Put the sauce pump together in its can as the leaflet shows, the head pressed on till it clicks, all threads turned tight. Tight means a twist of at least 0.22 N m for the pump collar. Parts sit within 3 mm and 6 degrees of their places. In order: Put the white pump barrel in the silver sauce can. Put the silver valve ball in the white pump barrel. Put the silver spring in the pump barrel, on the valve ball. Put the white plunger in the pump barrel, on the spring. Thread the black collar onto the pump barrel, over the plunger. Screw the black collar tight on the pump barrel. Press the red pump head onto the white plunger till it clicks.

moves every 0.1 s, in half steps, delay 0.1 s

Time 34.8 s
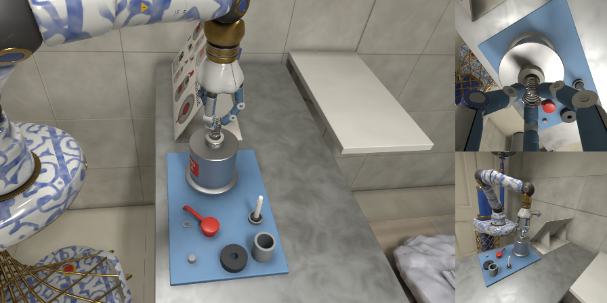C543 R501609395498600500567501426018t500484646i515508646m485509646e441537342

R498510501
R500510500
R500510500
R500510500
R500510500
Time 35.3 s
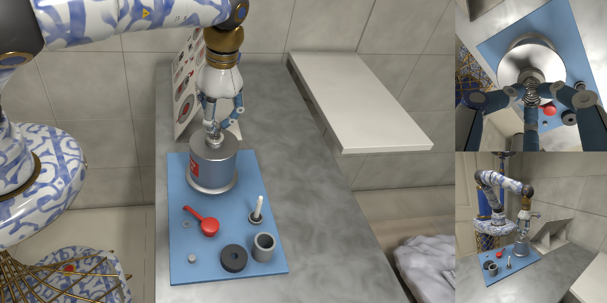C543 R501612395498600500567501426018t500484646i515508646m485509646e442537341

R500510500
R500510500
R500510500
R500510500
R500510500t500508496i489495495m509495496
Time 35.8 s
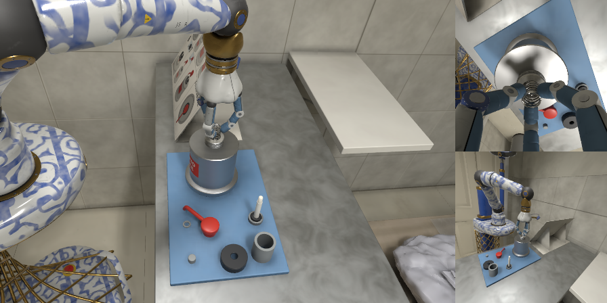C543 R501614395498600500567501426018t500484646i515508646m485509646e442538341

R500510500
R500508500
hold
hold
R499500498
hold
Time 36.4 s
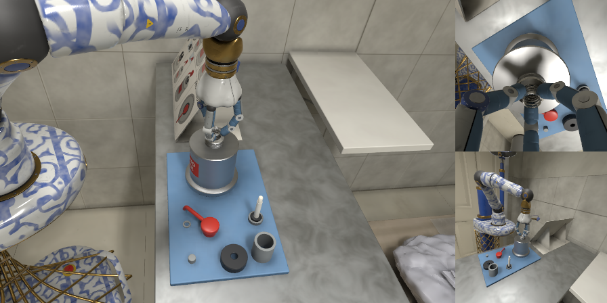C543 R501616395498600500567501426018t500484646i514509646m484509646e443539341

R500500500t500506497i492495496m507496496
Rt500502499i497498499m502499499
Rt500499500i501500500m499500500
R500498500500502500500t500499500i501501500m499501500
R502496499t500498500i502501500m499501500
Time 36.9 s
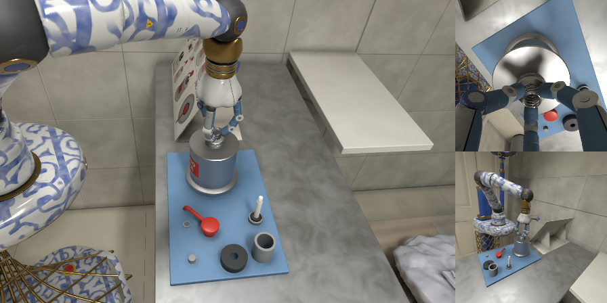C543 R501617395498600500567501426021t500483646i516510647m483510646e443539341

R505482496500496500500t500498500i502501500m498501500
R508470489500492500500t500497500i503502500m497502500
R522470472500488500500t500496500m498501500
R540482454498482501500i502501500
R557500434498474501500t500498500
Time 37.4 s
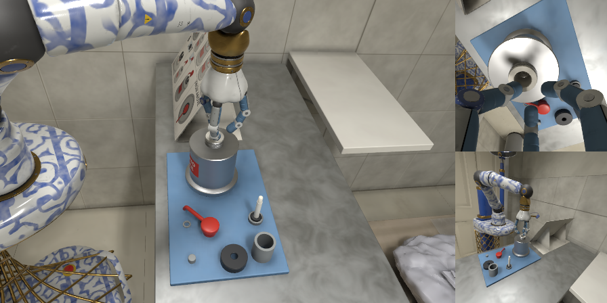C543 R504612392499600500570501429027t500479646i518511647m481511646e442539340

R569516422497468499500
R571530418497464499500
R569542422497464499500
R558552432497468499500
R547556446499474498500
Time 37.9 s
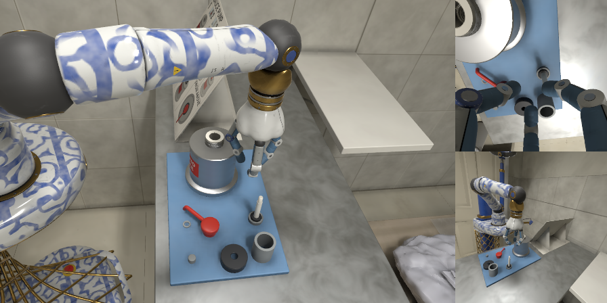C543 R520617373498600499587501451029t500477646i519512647m480511646e450550335

R529550468499484498500
R515540486499490498500
R505522496
hold
hold
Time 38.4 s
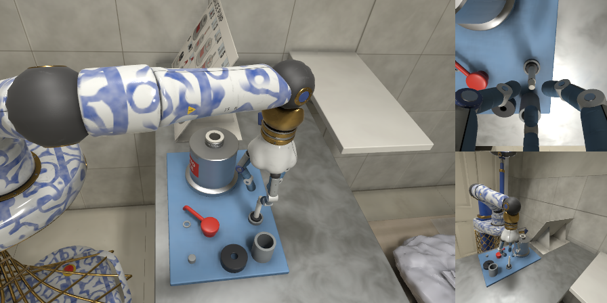C543 R528628365498600498594501465029t500477646i519512647m480511646e454558333

hold
R500516500t500501500i499499500m501499500
R500532500499500498500t500503499i496497498m504497498
R500540500t500501500i498499500m502499500
R500538500i499499500m501500500
R500536500t500503499i496497498m504498498
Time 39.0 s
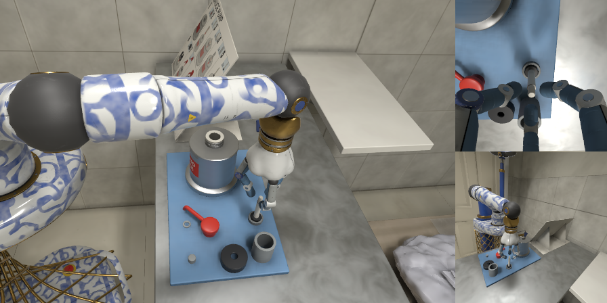C543 R528632365499600498593500465025t500479646i517510646m482510646e455560332

R500532500t500499500i501500500m500500501
R500518500t500502499i497498499m503498499
R500506500t500505498i494496497m506496497
Rt500508497i491495496m509495495
Rt500497502i503502502m497502502
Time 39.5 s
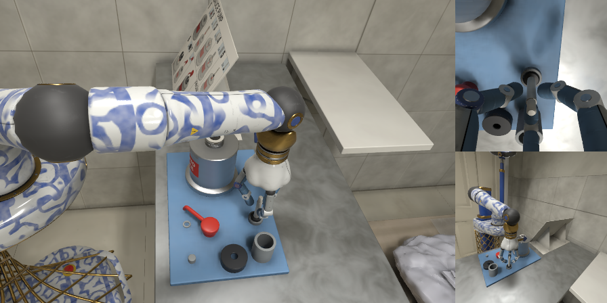C543 R527640365499600498593500465017t500482645i514508644m486508645e455563331

Rt500498502i502501502m499501502
Rt500502499i497498499m504498499
Rt500509496i489494494m511494494
Rt500500501i502501502m498501502
Rt500497502i504502503m496502503
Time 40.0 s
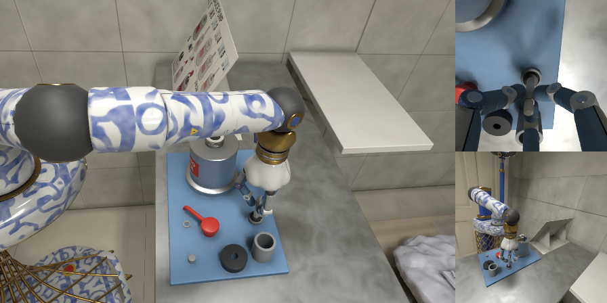C543 R527640365499600498593500465011t500484645i511506644m490506644e455563331

Rt500501499i498499499m502499499
Rt500508496i490494494m510494494
Rt500499501i501501501m498501501
Ri502502502m497502502
Rt500502500i497499499m503498499
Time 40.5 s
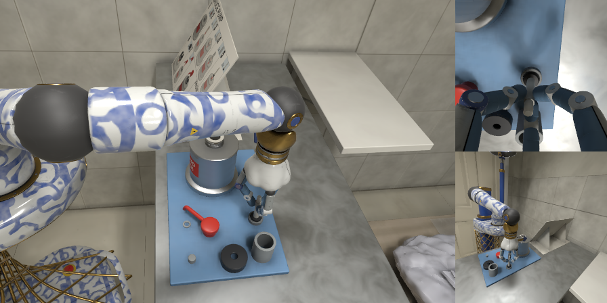C543 R527640365499600498593500465008t500486644i510505644m491505644e455563331

Rt500508496i490494494m511494494
Rt500509496i489493494m512493494
hold
Rm509495495
hold
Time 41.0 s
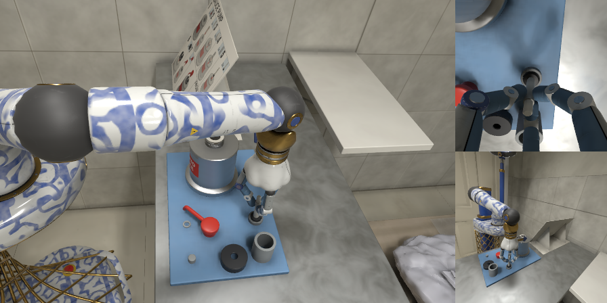C543 R527640365499600498593500465007t500486645i509505644m492505644e455563331

hold
R498482501500496500500
R497460504500490500500
R488434512498474501500
R477416525499454503500
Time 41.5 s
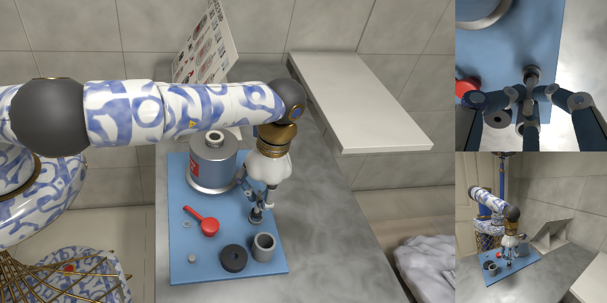C543 R527634365499600498595500470007t500486645i509505644m492505644e455561331

R467410541499436503500
R457414550497428504500
R452422557498424505500
R448430561498424505500
R446436567498426505500
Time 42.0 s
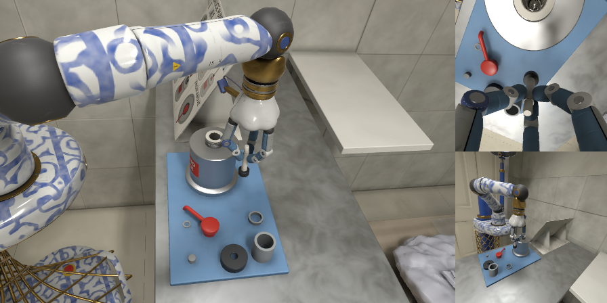C543 R518614376499600496597502523007t500486645i509505644m492505644e450551334

R441442571498426505500
R444458567501436506500
R450478558500452504500
R467500541500468504500e507506505
R483518524501480502500
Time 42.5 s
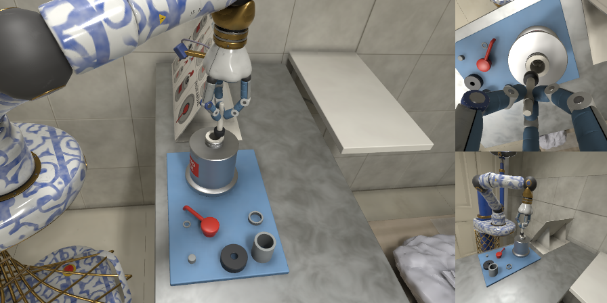C543 R503601393498600494565506576007t500486645i509505644m492505644e448545338

R495518509501490502500
R498508501501498502500
hold
hold
Rm508494495
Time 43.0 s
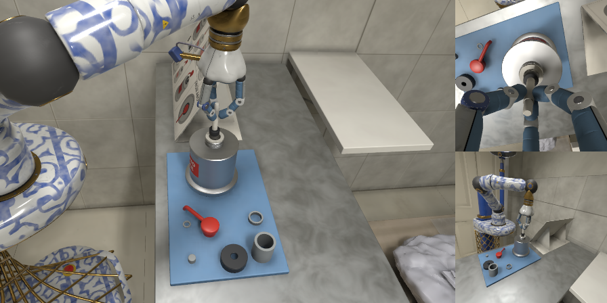C543 R502604395497600494560506580007t500486645i509505644m492505644e449547338

R502502499499500498500
R501504497
R501508497501500497500
R500510500501500497500
R500510500
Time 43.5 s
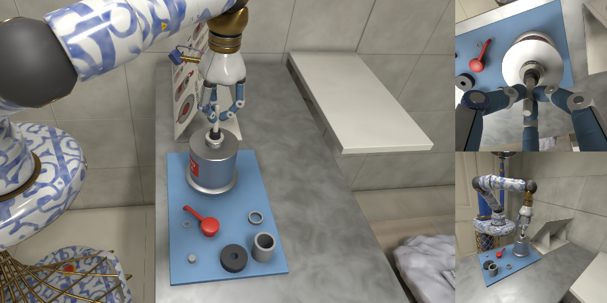C543 R502605395499600494560505580007t500485645i509505644m491504644e449547337

R500510500
R500512500
R500512500
R500512500
R500510500
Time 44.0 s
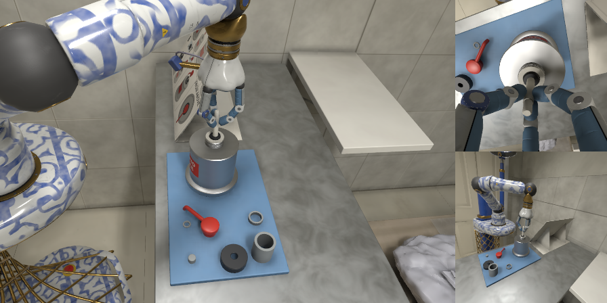C543 R502609395499600494560505580007t500485645i509505644m491504644e449548337

R500510500
R500510500
R500512500
R500512500
R500512500
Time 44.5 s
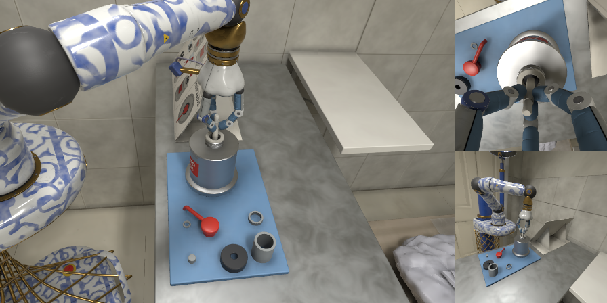C543 R502612395499600494560505580007t500485645i509505644m491504644e450549336

R500510500
R500500500
hold
R500500500
hold
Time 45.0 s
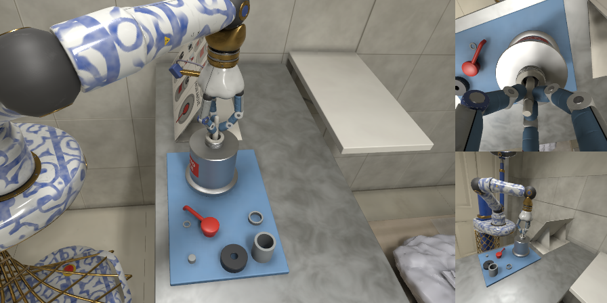C543 R502612395499600494560505580007t500486645i509505644m491504644e450550336

hold
hold
hold
hold
hold
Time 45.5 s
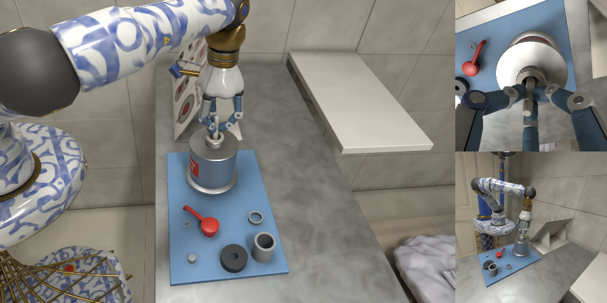C543 R502612395499600494560505580007t500486645i509505644m491504644e450550336

hold
hold
hold
hold
hold
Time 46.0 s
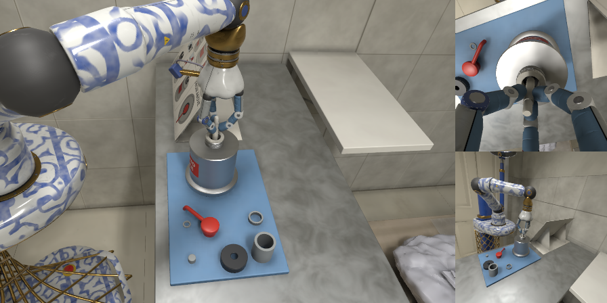C543 R502612395499600494560505580007t500486645i509505644m491504644e450550336

hold
Rt500507497i493495496
Rt500503498i497498498m503498498
R500500500500502500500t500499500i500501500m499500500
Rt500499500i501501500m499501500
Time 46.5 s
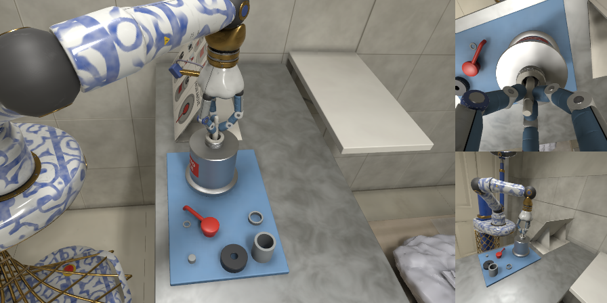C543 R502612395499600494560505580008t500485645i509505645m491505645e450550336

Rt500498500i501501500m499501500
R500496500t500498500i502501500m498501500
R500478500t500496500i505502500m495502500
R500456500500498500500t500490501i511506501m489507501
R499438498t500484501i516509502m484510502
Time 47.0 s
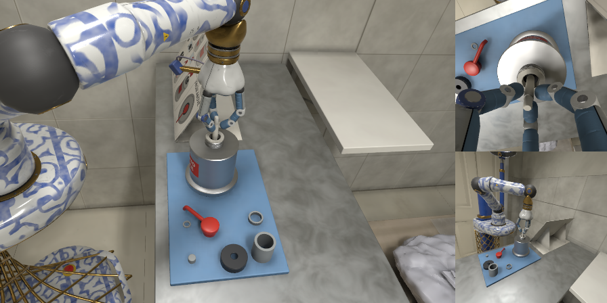C543 R502609395499600494560505580017t500480646i513507645m487507645e449549336

R500430496500498500500t500482501i518511502m482511502
R503446483500492500500t500486500i515509501m485509501
R507472468500484500500
R512500443501474502500
R520522421501464502500
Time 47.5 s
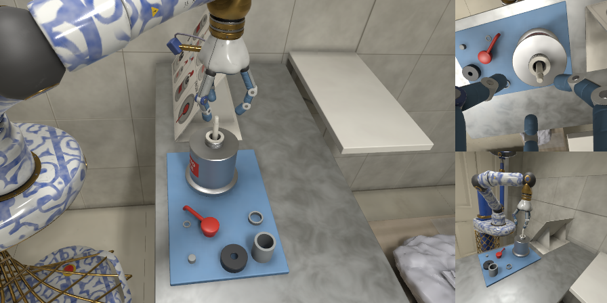C543 R503597390499600495553505585064t500459646i534520647m466520647e446545337

R523540406501454502500e493544441
R523552402501446502500e493554436
R522560400501440502500e493556439
R523564402500438500500e487550446
R521568407500438500500e481534456
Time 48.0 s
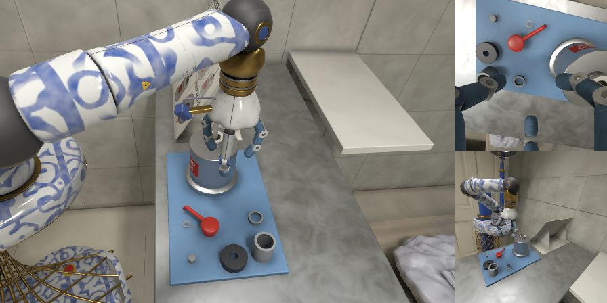C543 R509609365499600497509503600066t500459646i535520647m465520647e444556322

R521572410500438500500e483534461
R520578414500440500500e484530468
R519582420500444500500e487532473
R515580435500452500500e491532478
R510574453499462498500e495522485
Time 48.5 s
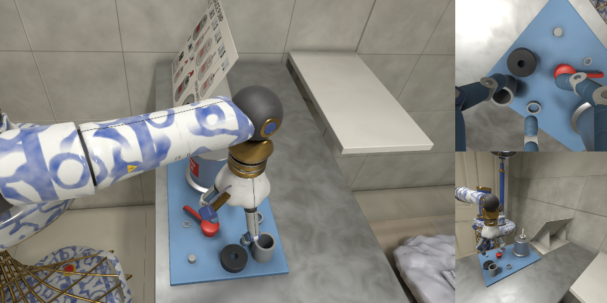C543 R514628345499600498460501592066t500459646i535520647m465520647e440566312

R507556474499476498500e496510493
R504538489499486498500e500500500
R501518497e501496502
Re498496501
hold
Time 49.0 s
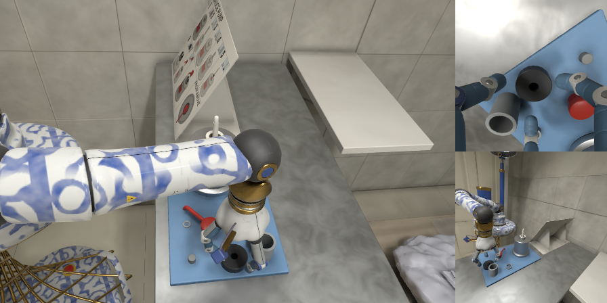C543 R516641338500600498442501582066t500459646i535520647m465520647e440569310

hold
R501500502
hold
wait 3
R500520504503500501500
R500538509505500502500e507510501
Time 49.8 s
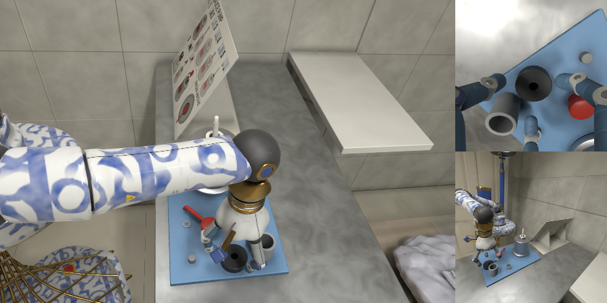C543 R516641338500600498442501582066t500459646i535520647m465520647e440569310

R499546507e506502504
R499540503e506502504
R500524500
R500510500
hold
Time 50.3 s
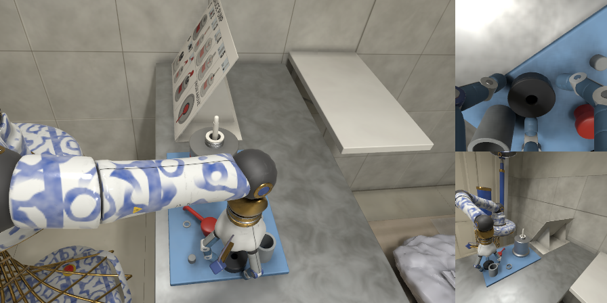C543 R515651340499600501442499582066t500459646i535520647m465520647e441571311

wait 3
R499498498
hold
hold
R500498500
hold
hold
Rt500505500i495497500m505497500
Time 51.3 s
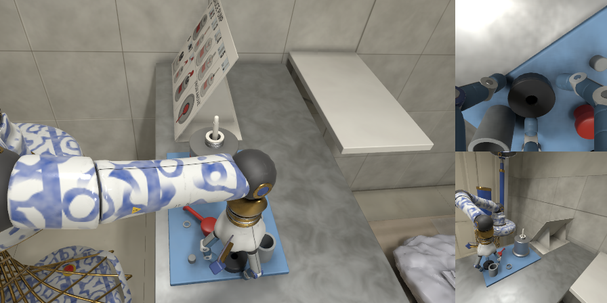C543 R515650339499600501442499582066t500459646i535520647m465520647e441570310

Rt500511500i490495500m510495500
Rt500502500i496498499m504498499
Rt500506499i492495498m508495498
Rt500509498i488493496m512493496
Rt500511497i486492495m514492495
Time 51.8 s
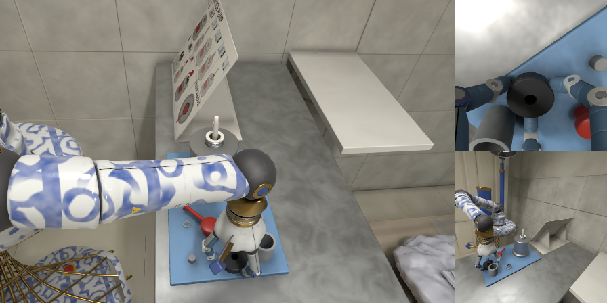C543 R515650339499600501442499582050t500466646i528516646m472516646e441570310

R501488502500496500500
R499466503500488500500
R495438513500474500500
R492416529500456500500
R488404548500442500500
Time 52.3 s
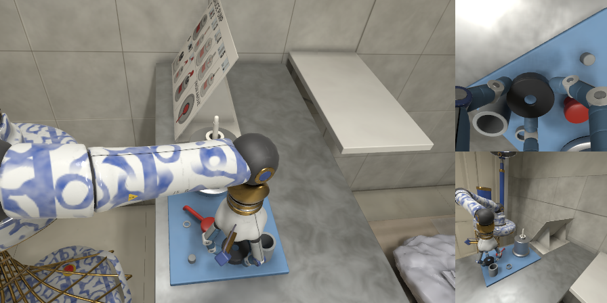C543 R515641341499600500432499573048t500467646i528516646m473516646e440568311

R484404563500430500500
R481410574500424500500
R480418579500422500500
R480426581500422500500
R479432584501422502500
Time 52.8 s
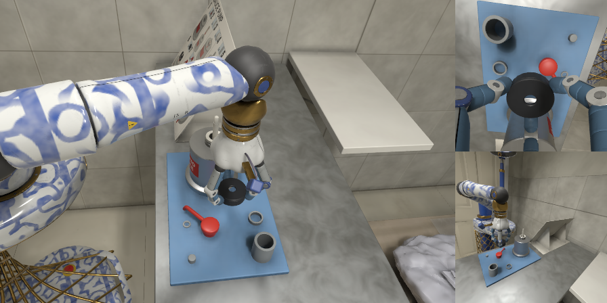C543 R510617359500600500401500516048t500467646i528516646m473516646e440558316

R477434589501422502500
R475436595500422500500
R474444597500426500500
R475452599500434500500
R480472586501446502500e532502542
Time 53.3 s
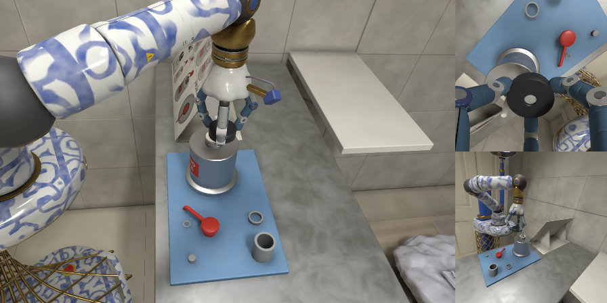C543 R504601383499600499414499448048t500467646i528516646m473516646e446553326

R484496563501462502500
R492516537501478502500
R497528517502490499500
R500526504
hold
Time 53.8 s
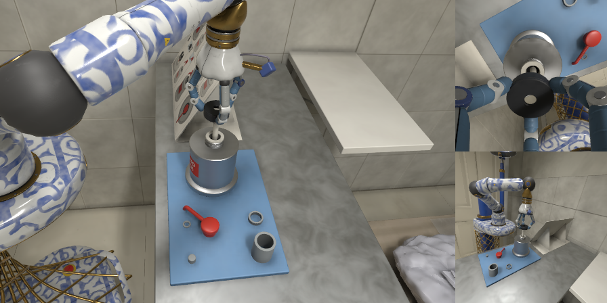C543 R501602395499600499430499428048t500467646i528516646m473516646e452554333

hold
hold
R500508496
R501518493498500501500
R500524496
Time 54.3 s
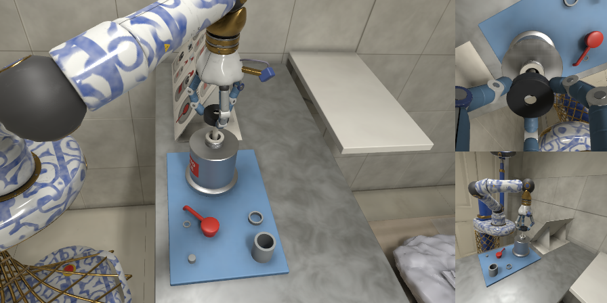C543 R501605395499600500430499428048t500467646i528516646m473516646e452555332

R500522500
R500514500
hold
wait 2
R500500500
R500502500i487494496m513493496
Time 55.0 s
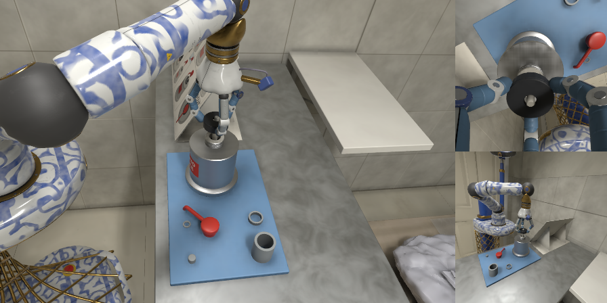C543 R501609394499600499430498428048t500467646i528516646m473516646e452557331

R498504501502500499500
R498506501
R499508498
R501508497
R502508499
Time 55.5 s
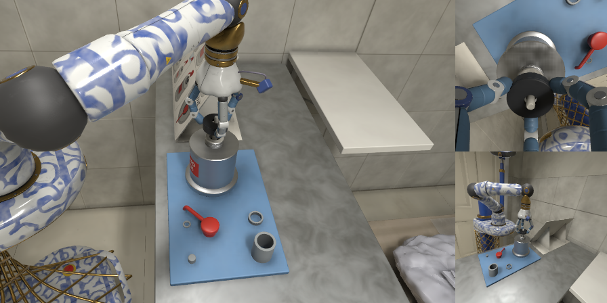C543 R501610394499600500430499428048t500467646i527516646m472516646e452558330

R500500500
hold
R500500500
hold
hold
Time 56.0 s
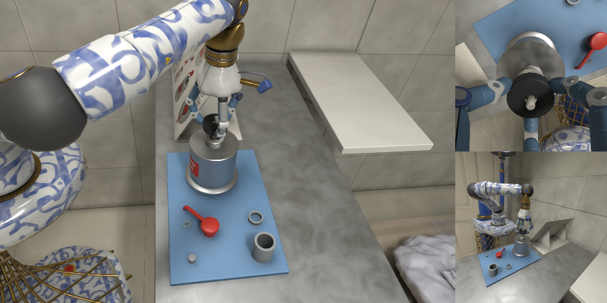C543 R501610394499600500430499428048t500467646i527516646m472516646e452558330

hold
hold
hold
hold
hold
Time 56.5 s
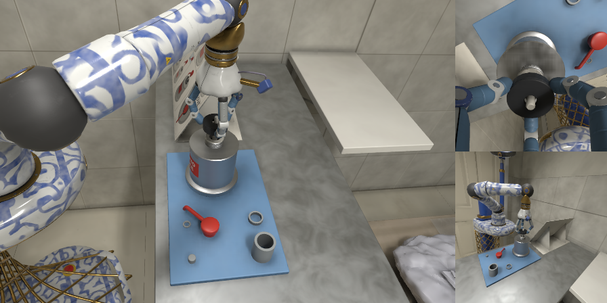C543 R501610394499600500430499428048t500467646i527516646m472516646e452558330

hold
R500498500
hold
R500498500
R502498499
R502502499
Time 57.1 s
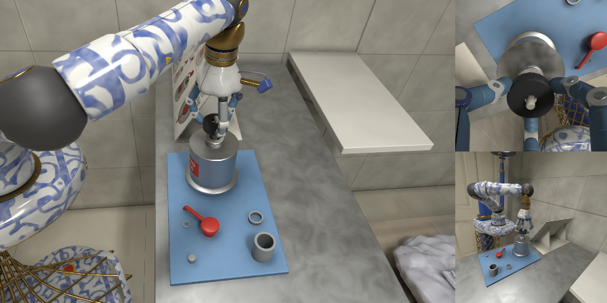C543 R501610394499600500430499428048t500467646i527516646m472516646e452558330

R500506500
R500510500
R500510500
R500508500m514494495
R500508500
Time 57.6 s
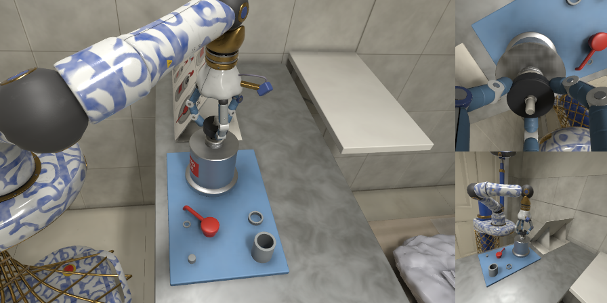C543 R501612394499600500430499428048t500467646i527516646m472516646e452558330

R500508500
R500508500
R500510500
R500510500
R500508500
